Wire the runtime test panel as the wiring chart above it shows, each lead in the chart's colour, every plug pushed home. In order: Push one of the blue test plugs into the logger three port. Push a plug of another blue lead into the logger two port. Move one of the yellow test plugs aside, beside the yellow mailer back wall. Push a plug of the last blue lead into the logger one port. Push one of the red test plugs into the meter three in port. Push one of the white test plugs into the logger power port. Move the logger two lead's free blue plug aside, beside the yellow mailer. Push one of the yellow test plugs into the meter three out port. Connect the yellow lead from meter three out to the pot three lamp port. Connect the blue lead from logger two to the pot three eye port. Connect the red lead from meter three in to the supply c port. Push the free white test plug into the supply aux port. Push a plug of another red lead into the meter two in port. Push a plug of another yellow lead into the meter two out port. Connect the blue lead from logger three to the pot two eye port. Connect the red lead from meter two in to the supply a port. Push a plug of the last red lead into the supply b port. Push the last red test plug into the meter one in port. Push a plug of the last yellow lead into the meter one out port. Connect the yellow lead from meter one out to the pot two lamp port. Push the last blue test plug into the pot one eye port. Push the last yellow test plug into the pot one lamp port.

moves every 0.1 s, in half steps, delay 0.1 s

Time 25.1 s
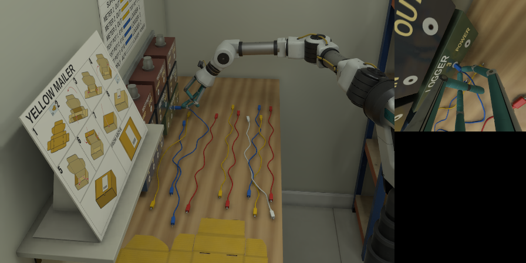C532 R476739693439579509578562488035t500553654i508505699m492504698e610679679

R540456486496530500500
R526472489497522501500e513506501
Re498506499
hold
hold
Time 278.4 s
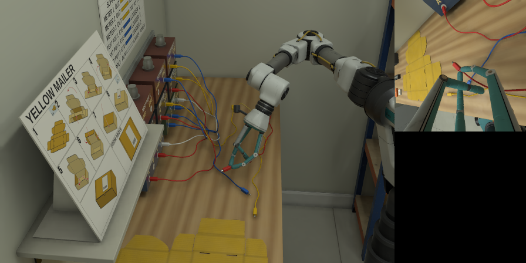C532 R514736577446579472570561536032t500553654i507504699m494503699e595673675

R432510521500550500500
R431510518501550503500
R430510515501550503500
R430510514502550501500e417476455
R429510511502550501500e415478448
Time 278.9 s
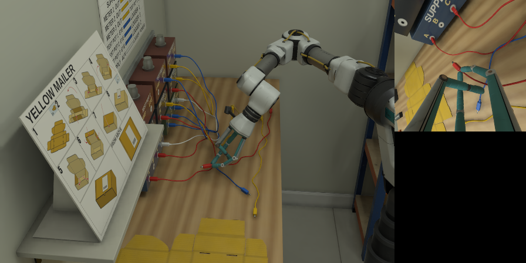C532 R500739582439579490578561512032t500553654i507504699m494503699e579669668

R425510511502548501500e420480447
R409514512502538501500e431492452
R395516515500524500500e444496457
R388516517
R395514515
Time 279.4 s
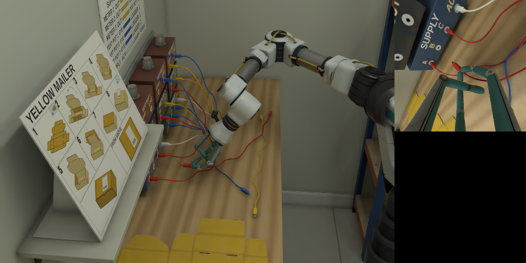C532 R481743586440579508579561490032t500553654i507503699m494503699e564666657

R425508510
R459502506
hold
hold
hold
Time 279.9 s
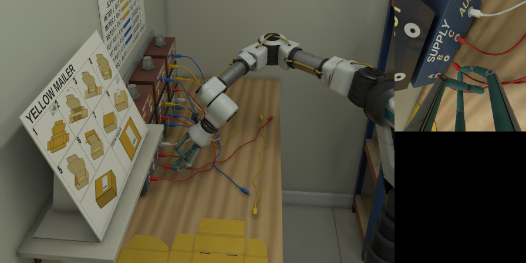C532 R468744588440579508579561489032t500553654i507503699m494503699e561667654

hold
R486494499501502503500
R473492498
R467494498
R474500496
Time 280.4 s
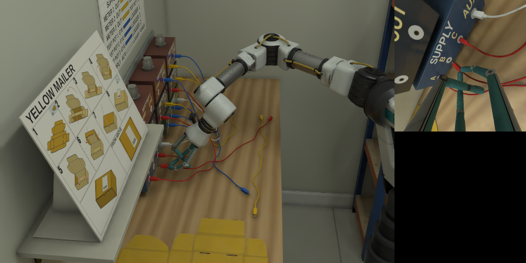C532 R465744588439579509578562489032t500553654i507503699m494503699e559667653

R480504496
R484504498
R486498503
R486490508
R489488506
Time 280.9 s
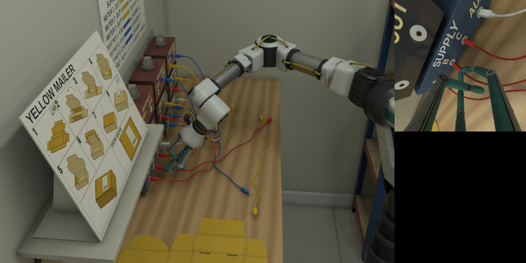C532 R461745588439579509578562489034t500553654i507506699m494506699e558667651

hold
hold
hold
R491492501
R486488503
R477486504
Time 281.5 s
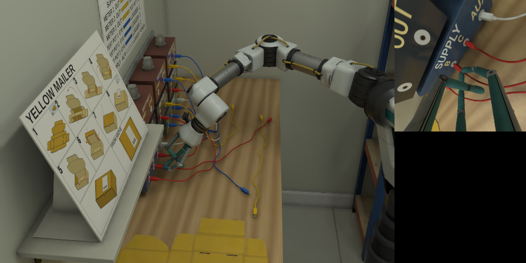C532 R460743589439579509578561489036t500553654i506508699m494508699e558667651

R471484504
R466484504m516491493
R466484504i484488493m516487493e494492493
R475490503i484487493
R483494504i484487493m516486493
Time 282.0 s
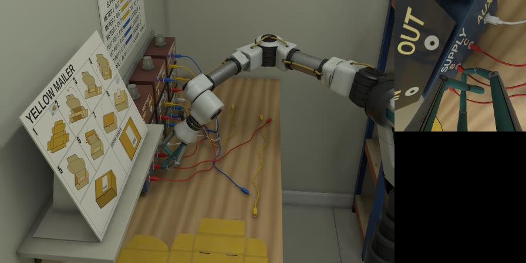C532 R457742589440580509579560489045t500553654i507516699m494516700e557666650

R502506501
R518514498
R520514499
R513508499
Ri484495494m516494494
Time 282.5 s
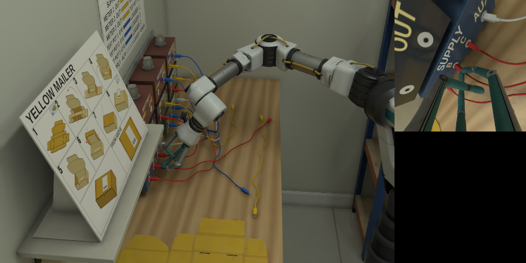C532 R459744589439579509578562489033t500553654i506505698m494506699e558666651

Ri485497494m516496494
Ri485498494
hold
Ri504502500m497502500
Ri505503500m495503500
Ri507504500m493504500
Ri504502501
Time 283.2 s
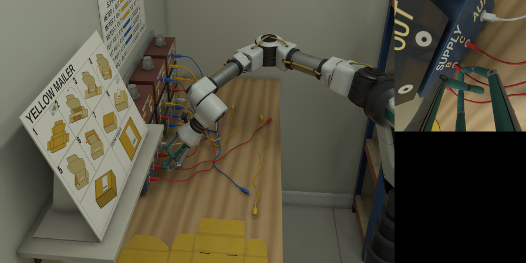C532 R459744589439579509578562489040t500553654i510508698m490508698e558667651

Ri499499501m500499501
Ri497497501m502497501
Rm503497501
hold
Rm501499500
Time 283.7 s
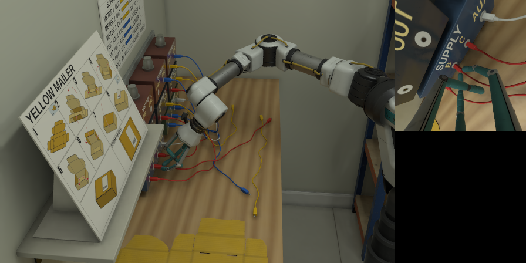C532 R459744589439579509578562489037t500553654i509506699m491506700e558667651

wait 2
R519484497
R539474494
R573470488
R604474487
R626478485e543496538
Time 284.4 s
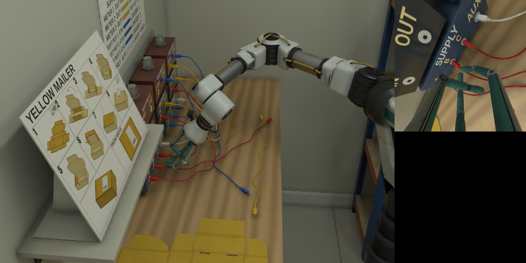C532 R469740588439578509578562489037t500553654i509506699m491506700e562666655

R637480491e552500544
R639482507e565504553
R635482529i501500501e583512562
R623484559e609524573
R607486583e633532578
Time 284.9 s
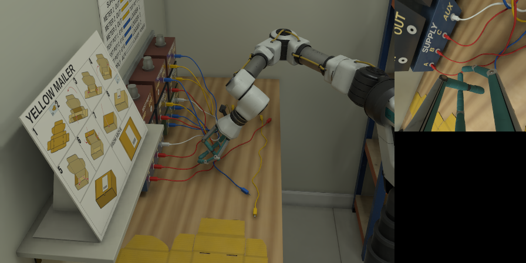C532 R497737591438578509577562489038t500553654i510506700m491506700e576667666

R594486599
R587486607
R578488603500506500500
R568492595500512500500
R553494574500526500500
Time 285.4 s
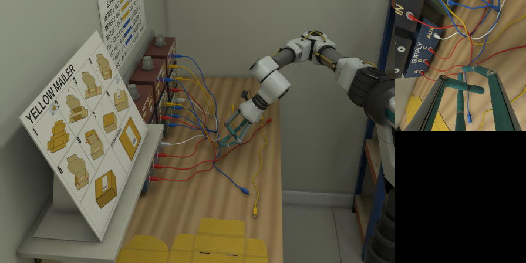C532 R516734615439578511577562486038t500553654i510506700m491506700e609676679

R541496555501538498500
R532496540501546498500
R527496534501548498500
R529496535500548500500
R529496535502550501500
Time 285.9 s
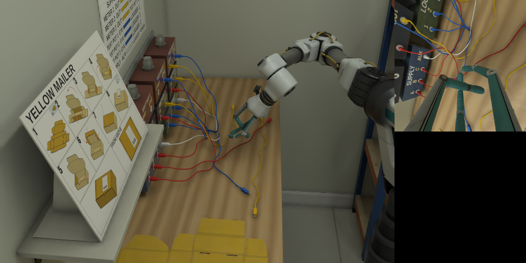C532 R523734625446579529569562462038t500553654i510506700m491506700e610676679

R527498536502550501500
R527498536503550499500
R527498536501550498500
R527498536501548498500
R526498538500548500500
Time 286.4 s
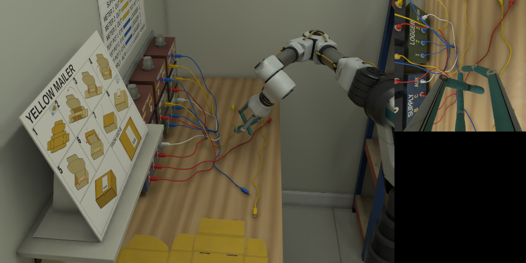C532 R528734634458579545553562442038t500553654i510506700m491506700e603674677

R526498538500548500500
R526500538500550500500
R524502537500550500500
R524502537502550501500
R524502537500546500500
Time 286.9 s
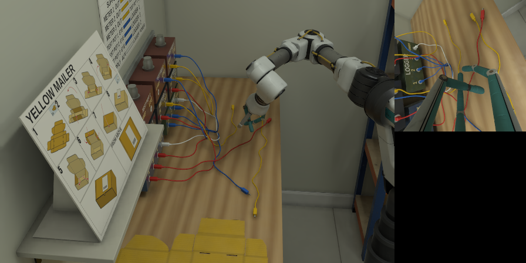C532 R534735643477579557529561427038t500553654i510506700m491506700e599673676

R521500530501538498500
R515500521501526498500
R510500513500518500500
R509500510500514500500
R509500510500514500500
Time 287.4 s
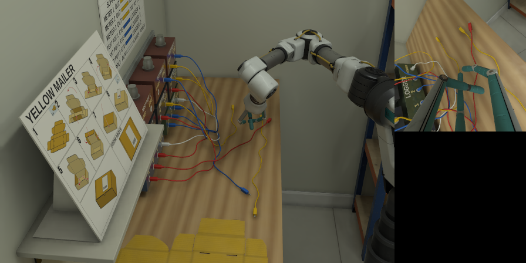C532 R538736648490579560513561422038t500553654i510506700m491506700e598673676

R509500510502514501500e502496501
R509500510502514501500e502496501
R508500512500516500500
R509500514500518500500e504500501
R511500517500520500500
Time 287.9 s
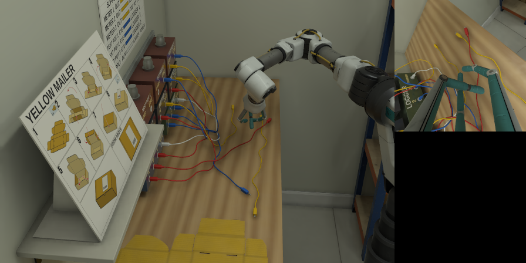C532 R540736651496579561505561421038t500553654i510506700m491506700e598672676

R512500518500522500500
R515502521500526500500
R518504526500534500500
R521506534502542501500
R523508539503546499500
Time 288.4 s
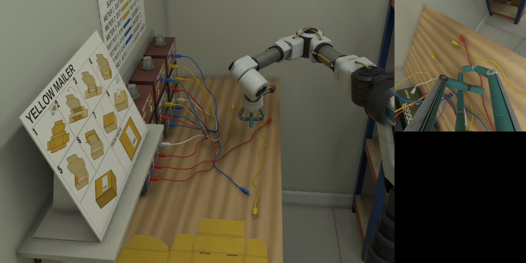C532 R544738656508579560489561421038t500553654i510506700m491506700e599670676

R524508542503548499500
R524510542501548498500
R524510542500548500500
R524510542500548500500
R526510544500546500500
